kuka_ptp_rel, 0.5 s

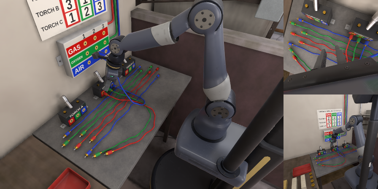R joints -11 28 86 11 48 -31, 554 131 176, 28 19 -94, 59 -80 1, 28. Torso joints 462. Base. Camera 88 620 748, 35 -63 -69, -86 -51 3

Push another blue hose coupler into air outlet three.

PTP_REL {A1 -9.77, A2 15.14, A3 -14.90, A4 4.11, A5 5.25, A6 -19.66}
